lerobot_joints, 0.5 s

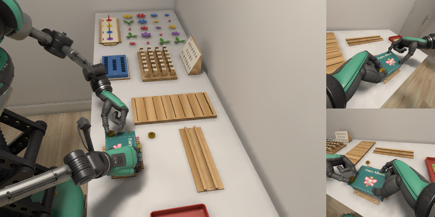R joints 23 78 -35 118 95 -27 26, 460 -189 60, -8 67 -74, 99 12 0, 37, tips 17 11 125, 16 84 125, 6 44 72, -10 41 65, -22 39 58. L joints 43 38 -60 116 49 -39 64, 426 -81 59, -23 -74 -64, -96 29 1, 1, tips 25 -38 123, 15 -63 124, 6 -45 63, -10 -43 56, -22 -42 51. Torso joints 223. Base. Camera 502 -804 719, 10 78 -62, 99 -11 2
{"right_j1.pos": 23.2, "right_j2.pos": 78.0, "right_j3.pos": -35.1, "right_j4.pos": 117.7, "right_j5.pos": 94.9, "right_j6.pos": -27.1, "right_j7.pos": 26.0, "right_grip.pos": 39, "right_thumb_x.pos": 17.4, "right_thumb_y.pos": 11.0, "right_thumb_z.pos": 124.6, "right_index_x.pos": 16.0, "right_index_y.pos": 83.5, "right_index_z.pos": 125.0, "right_middle_x.pos": 6.3, "right_middle_y.pos": 43.5, "right_middle_z.pos": 72.4, "right_ring_x.pos": -10.0, "right_ring_y.pos": 40.5, "right_ring_z.pos": 64.7, "right_little_x.pos": -21.7, "right_little_y.pos": 39.1, "right_little_z.pos": 58.1, "left_j1.pos": 42.8, "left_j2.pos": 38.2, "left_j3.pos": -59.6, "left_j4.pos": 115.8, "left_j5.pos": 48.9, "left_j6.pos": -39.0, "left_j7.pos": 63.8, "left_grip.pos": 1, "left_thumb_x.pos": 24.9, "left_thumb_y.pos": -37.6, "left_thumb_z.pos": 123.1, "left_index_x.pos": 15.4, "left_index_y.pos": -62.9, "left_index_z.pos": 123.7, "left_middle_x.pos": 6.5, "left_middle_y.pos": -45.0, "left_middle_z.pos": 62.8, "left_ring_x.pos": -10.0, "left_ring_y.pos": -43.1, "left_ring_z.pos": 55.9, "left_little_x.pos": -21.7, "left_little_y.pos": -41.5, "left_little_z.pos": 51.0, "t1.pos": 222.9, "forward.pos": 0.0, "left.pos": 0.0, "turn_left.pos": 0.0}

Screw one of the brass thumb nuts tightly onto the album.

{"right_j1.pos": 23.2, "right_j2.pos": 77.6, "right_j3.pos": -35.4, "right_j4.pos": 117.4, "right_j5.pos": 94.3, "right_j6.pos": -27.3, "right_j7.pos": 26.1, "right_grip.pos": 39, "right_thumb_x.pos": 14.8, "right_thumb_y.pos": 10.8, "right_thumb_z.pos": 124.6, "right_index_x.pos": 15.3, "right_index_y.pos": 83.6, "right_index_z.pos": 125.1, "right_middle_x.pos": 6.3, "right_middle_y.pos": 43.7, "right_middle_z.pos": 72.1, "right_ring_x.pos": -10.1, "right_ring_y.pos": 40.6, "right_ring_z.pos": 64.9, "right_little_x.pos": -21.1, "right_little_y.pos": 39.0, "right_little_z.pos": 57.4, "left_j1.pos": 42.8, "left_j2.pos": 37.8, "left_j3.pos": -60.0, "left_j4.pos": 115.5, "left_j5.pos": 49.0, "left_j6.pos": -39.1, "left_j7.pos": 63.6, "left_grip.pos": 31, "left_thumb_x.pos": 12.8, "left_thumb_y.pos": -15.7, "left_thumb_z.pos": 124.3, "left_index_x.pos": 14.6, "left_index_y.pos": -79.9, "left_index_z.pos": 125.5, "left_middle_x.pos": 6.5, "left_middle_y.pos": -44.0, "left_middle_z.pos": 68.8, "left_ring_x.pos": -10.0, "left_ring_y.pos": -40.6, "left_ring_z.pos": 63.6, "left_little_x.pos": -20.8, "left_little_y.pos": -39.5, "left_little_z.pos": 57.4, "t1.pos": 222.5, "forward.pos": -0.2, "left.pos": 0.1, "turn_left.pos": 0.0}
